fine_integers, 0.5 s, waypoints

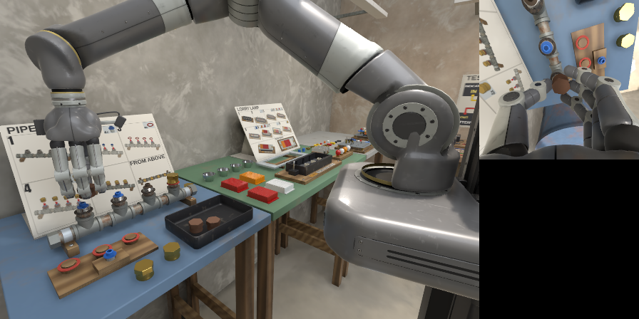R 674 210 994, 0 0 -100, -84 55 0, 28, tips 0 -24 175, 30 16 176, 0 28 179, -30 14 176. Base. Camera 119 510 1199, 45 -85 -27, -88 -47 -1
67417,20984,99353,14967,-27605,-10,2822,0,-2358,17529,3035,1649,17631,0,2795,17885,-3034,1400,17600,0,0,0

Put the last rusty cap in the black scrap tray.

59014,12689,99580,171,-31462,-5,1393,0,-1261,17147,3034,1732,17640,0,1339,17460,-3034,1478,17609,-3,3,2
